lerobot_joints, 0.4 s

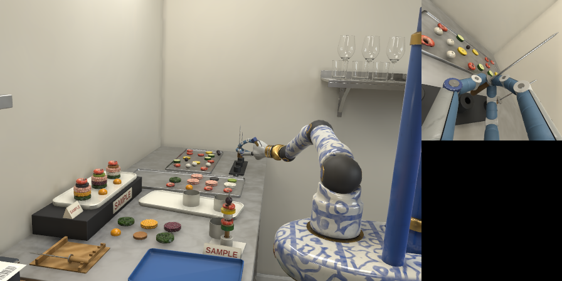R joints 87 74 21 52 95 47 -60, 415 -717 103, 89 -45 -7, -41 -86 31, 8, tips 0 -18 147, 8 4 146, -7 4 146. Torso joints 505. Base. Camera 247 1094 498, 17 -97 -20, -98 -18 4
{"j1.pos": 86.6, "j2.pos": 73.6, "j3.pos": 20.6, "j4.pos": 52.5, "j5.pos": 94.9, "j6.pos": 47.5, "j7.pos": -60.4, "grip.pos": 6, "thumb_x.pos": 0.0, "thumb_y.pos": -18.4, "thumb_z.pos": 146.6, "index_x.pos": 8.1, "index_y.pos": 4.3, "index_z.pos": 146.2, "middle_x.pos": -7.4, "middle_y.pos": 4.0, "middle_z.pos": 145.6, "t1.pos": 505.2, "forward.pos": 0.0, "left.pos": 0.0, "turn_left.pos": 0.0}

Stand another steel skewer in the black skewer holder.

{"j1.pos": 86.4, "j2.pos": 74.8, "j3.pos": 20.1, "j4.pos": 51.0, "j5.pos": 94.2, "j6.pos": 47.7, "j7.pos": -59.2, "grip.pos": 0, "thumb_x.pos": 0.0, "thumb_y.pos": -2.9, "thumb_z.pos": 139.1, "index_x.pos": -2.1, "index_y.pos": -8.6, "index_z.pos": 138.1, "middle_x.pos": 0.7, "middle_y.pos": -4.9, "middle_z.pos": 139.6, "t1.pos": 505.2, "forward.pos": 0.0, "left.pos": -0.2, "turn_left.pos": 0.0}
